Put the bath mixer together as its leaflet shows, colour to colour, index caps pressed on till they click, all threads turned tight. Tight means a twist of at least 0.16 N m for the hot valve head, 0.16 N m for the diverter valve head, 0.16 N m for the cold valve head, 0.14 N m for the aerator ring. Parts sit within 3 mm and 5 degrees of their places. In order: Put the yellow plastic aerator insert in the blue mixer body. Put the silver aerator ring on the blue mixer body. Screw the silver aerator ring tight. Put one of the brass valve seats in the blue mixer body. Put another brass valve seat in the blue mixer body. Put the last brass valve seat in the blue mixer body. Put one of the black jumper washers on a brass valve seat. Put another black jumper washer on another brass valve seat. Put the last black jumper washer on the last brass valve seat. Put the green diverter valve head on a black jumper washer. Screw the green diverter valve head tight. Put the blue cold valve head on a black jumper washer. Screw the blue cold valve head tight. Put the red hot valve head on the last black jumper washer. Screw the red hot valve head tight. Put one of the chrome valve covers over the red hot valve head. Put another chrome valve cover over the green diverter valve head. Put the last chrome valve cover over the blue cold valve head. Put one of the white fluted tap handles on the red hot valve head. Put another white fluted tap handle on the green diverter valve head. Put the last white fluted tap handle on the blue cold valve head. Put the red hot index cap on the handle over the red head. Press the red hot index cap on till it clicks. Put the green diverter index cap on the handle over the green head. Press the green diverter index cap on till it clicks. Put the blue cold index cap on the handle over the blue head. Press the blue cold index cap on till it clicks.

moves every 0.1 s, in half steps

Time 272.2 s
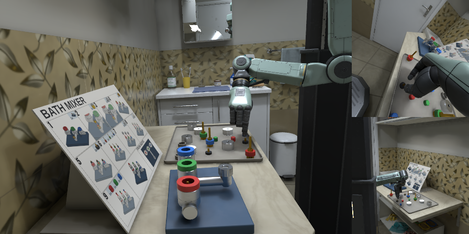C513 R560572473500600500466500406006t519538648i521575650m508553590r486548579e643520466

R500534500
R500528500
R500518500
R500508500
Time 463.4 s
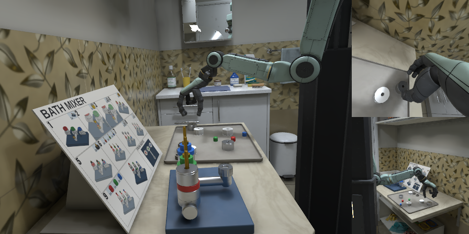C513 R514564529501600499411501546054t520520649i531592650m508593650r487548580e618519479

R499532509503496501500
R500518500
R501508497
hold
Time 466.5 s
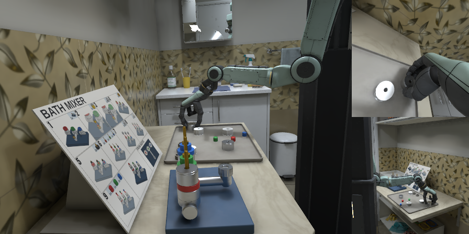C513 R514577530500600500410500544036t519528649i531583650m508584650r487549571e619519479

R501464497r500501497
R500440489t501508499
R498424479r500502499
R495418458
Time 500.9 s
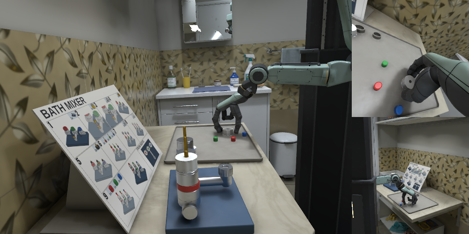C513 R551579504500600500417500556052t520520649i531592650m508592650r487549579e659517461

Rt500510500i500494500m500490500
Rt500505500i500494500m500495500
Rt500499500i500495500m500495500
Rt500504499i499498499m500498499
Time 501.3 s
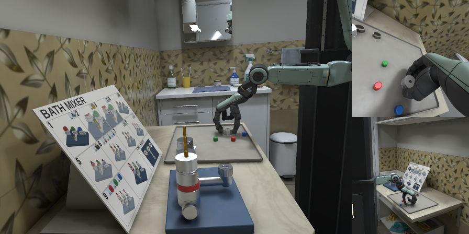C513 R551579504500600500417500556039t519526649i531584650m508585650r487549579e659517461

Rt501510498i499497499m500497499r500500497
Rt501515497i499497499m500496498
Rt500508499i500497500m500497499r500500496
Rr500500497
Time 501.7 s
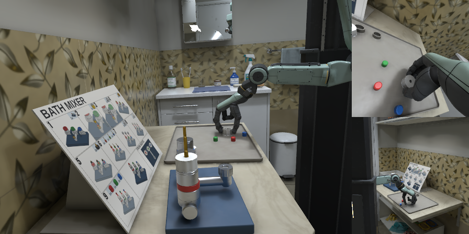C513 R551579504500600500417500556037t520529649i531584650m508585650r487549576e659517461

Ri500496499r500500497
Rr500500497
hold
R498492496i499497499r500501497
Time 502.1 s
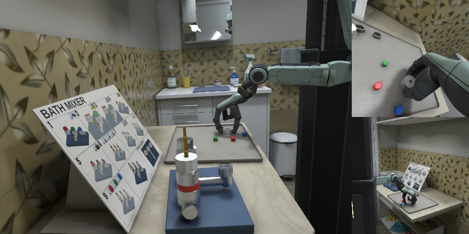C513 R551579504500600500417500556037t519528649i531583650m508585650r487549572e659517461

R496476491
R489464474r500501497
R481456450
R473454431500498500500t501508498m500496499r500501498
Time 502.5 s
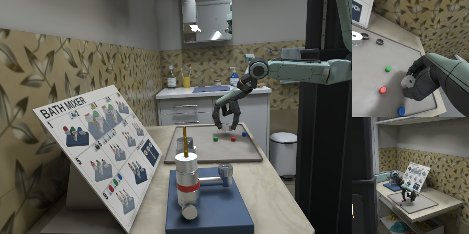C513 R548572498500600500417500556037t519528649i531584650m508585650r487550569e660517464

R467456423t501509498m500495499r500502499
R466458419t501511497i500495499m499494498
R463458413t501511498r500501499
R464460409t501512498i499493499m500493498
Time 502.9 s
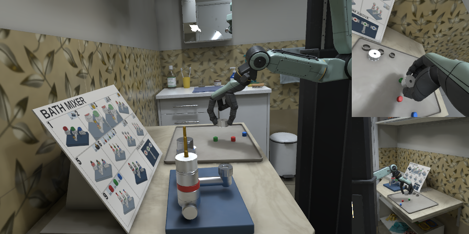C513 R542563482500600501417499555036t519529648i531584650m508585650r487552568e654519472

R463460407
R461460408497498499500
R460462406
R460464406499498498500
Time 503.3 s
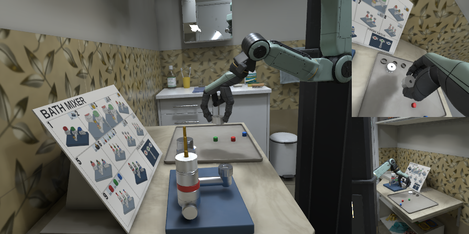C513 R534554462499600500416499555036t519528649i531583650m508584650r487552567e639521472

R460464406
R461464408
R463464407497498499500
R462466405
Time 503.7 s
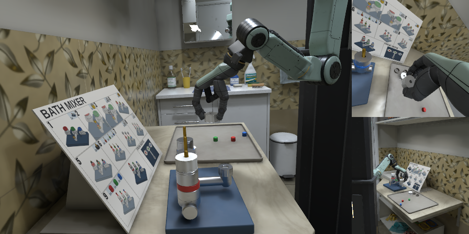C513 R524545438500600501416500554036t519528649i531583650m508584650r487552567e622520464

R460466406
R460468406
R462470405
R462470405500498500500
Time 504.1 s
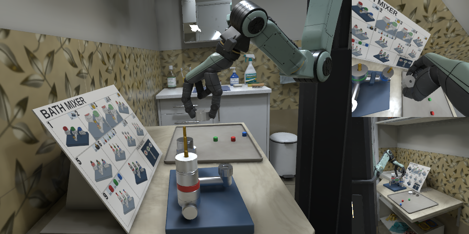C513 R515538417500600500416500554036t519528649i531583650m508584650r487552567e607515451

R459472404
R460476406498498501500
R463482407
R467492416
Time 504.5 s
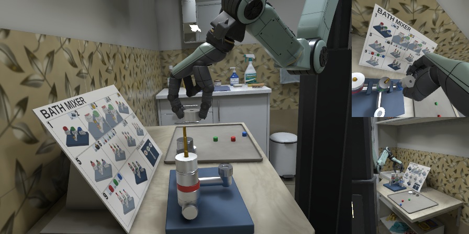C513 R507533395501600501415500553036t519528649i531583650m508584650r487552567e595506436

R473506431
R480518452
R491522478498498501500
R498520494
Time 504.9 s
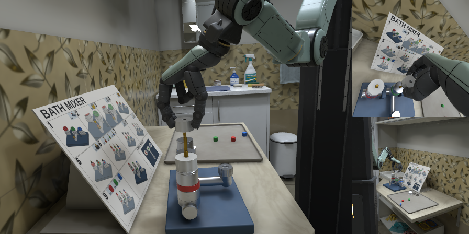C513 R502536384501600501415500553036t519528649i531583650m508584650r487552567e590501429

R501512502t501511498i500496500
R501504502t501509499i500497500m499496499
Rt501509498
hold
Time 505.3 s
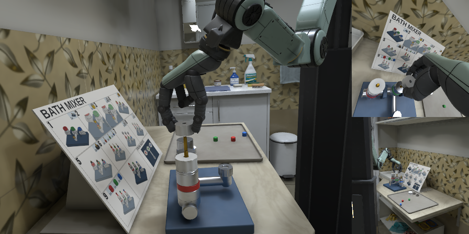C513 R502538384500600500415500552036t519528649i531583650m508584650r487552567e591501429

hold
hold
hold
R500506500
R499510498
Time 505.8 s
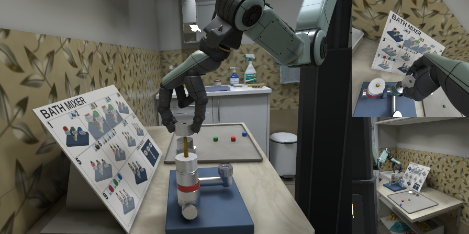C513 R502538384500600500415500552036t519528648i531583650m508584650r487552567e591502429

R498510501
R498508501
R500508500
R502506499
